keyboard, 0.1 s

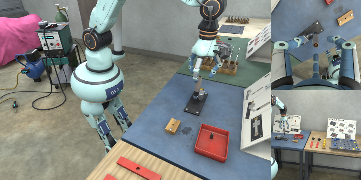R 249 335 603, -1 100 -1, -99 -1 11, 69, tips 0 -43 146, 37 21 147, -37 21 147. Base. Camera 518, -2 55 83, 100 4 0

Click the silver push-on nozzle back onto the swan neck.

> a3 r19 w1
